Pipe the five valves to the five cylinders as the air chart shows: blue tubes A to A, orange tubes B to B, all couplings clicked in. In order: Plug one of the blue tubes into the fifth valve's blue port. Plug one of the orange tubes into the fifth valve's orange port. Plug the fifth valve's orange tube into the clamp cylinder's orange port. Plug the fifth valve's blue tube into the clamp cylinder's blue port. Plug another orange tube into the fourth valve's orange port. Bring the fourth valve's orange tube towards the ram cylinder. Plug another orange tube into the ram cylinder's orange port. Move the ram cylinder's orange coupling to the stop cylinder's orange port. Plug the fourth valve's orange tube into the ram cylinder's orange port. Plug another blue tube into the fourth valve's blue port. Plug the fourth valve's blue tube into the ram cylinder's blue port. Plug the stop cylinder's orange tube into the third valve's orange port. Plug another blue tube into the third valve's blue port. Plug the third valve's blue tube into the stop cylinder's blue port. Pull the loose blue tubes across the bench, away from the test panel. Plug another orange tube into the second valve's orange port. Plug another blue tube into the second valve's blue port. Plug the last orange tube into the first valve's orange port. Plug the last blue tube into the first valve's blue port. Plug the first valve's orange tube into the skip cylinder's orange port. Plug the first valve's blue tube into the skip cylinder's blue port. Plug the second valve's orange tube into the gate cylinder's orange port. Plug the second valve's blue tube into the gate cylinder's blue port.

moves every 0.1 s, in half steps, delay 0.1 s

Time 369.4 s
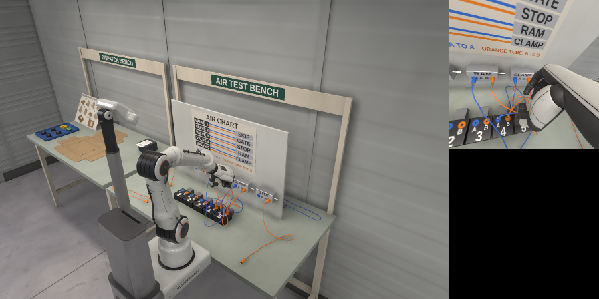C528 R487749617484595528593504537013t524542655i525591657m509562605r486557594l470555585e427645499

R514498470500486500500
R511498474500486500500
R511500476500486500500
R511500476500486500500
R511500476500486500500
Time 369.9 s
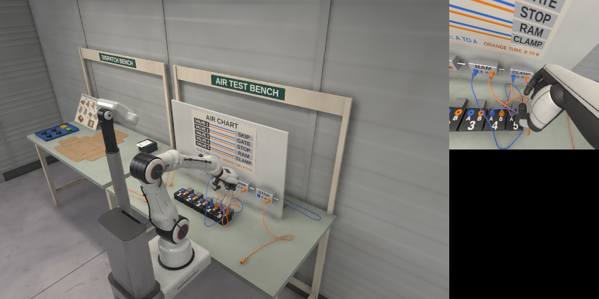C528 R490749609481595526587504550013t524542655i525591657m509562605r486557594l470555585e422646496

R511500476501486502500
R512500475501486502500
R511502474500486500500
R511502474500484500500
R512500471500482500500
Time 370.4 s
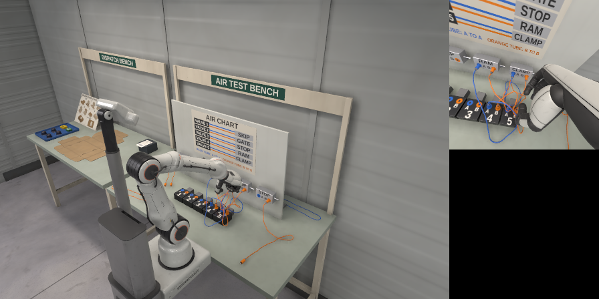C528 R493749603477594524579504561013t524542655i525591657m509562605r486557594l470555585e418646497

R515500469500482500500
R516502466500480500500
R517504460499476503500
R519506456499474503500
R522506453501470502500
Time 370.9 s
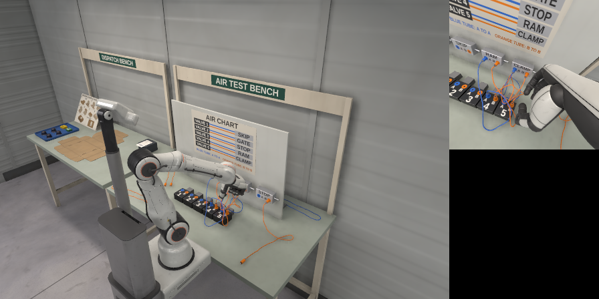C528 R496749595473594520567504574013t524542655i525591657m509562605r486557594l470555585e417646502

R523506447501468502500
R524508441501466502500
R526512440499462503500
R526514440499462503500
R524516441499464503500
